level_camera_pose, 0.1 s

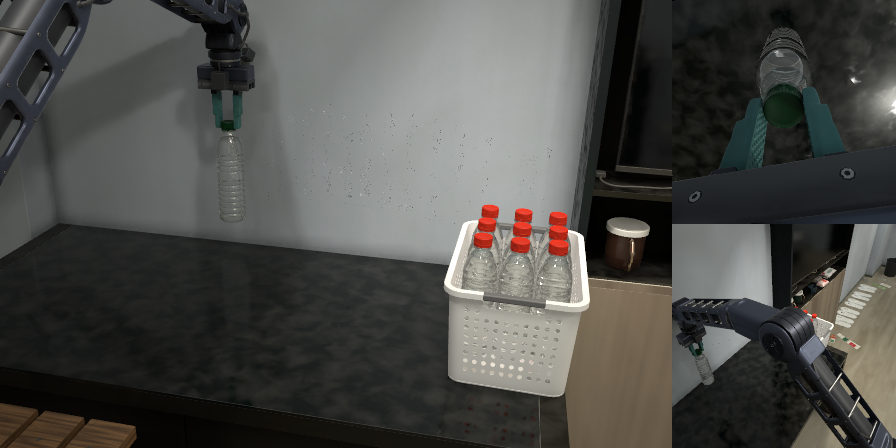R -227 367 1517, 0 100 0, 97 0 -24, 31. Camera 697, 0 37 93, 100 -1 0
R443592629500600500597500476031

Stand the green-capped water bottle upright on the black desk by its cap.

R437606634500600500597500476000
